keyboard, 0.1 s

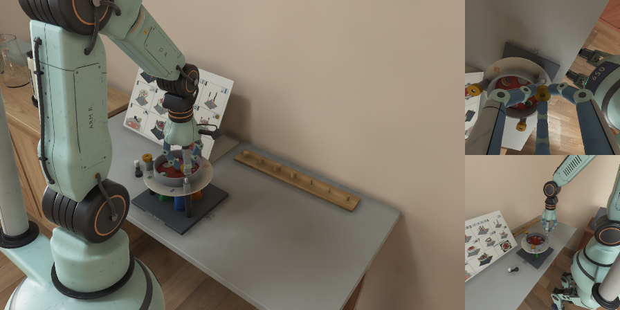R -115 652 835, 1 100 1, -70 1 -71, 21, tips 0 -19 146, 17 9 145, -16 9 146. Base. Camera 847, 1 59 80, 100 -1 0

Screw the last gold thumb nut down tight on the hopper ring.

> f3 x15
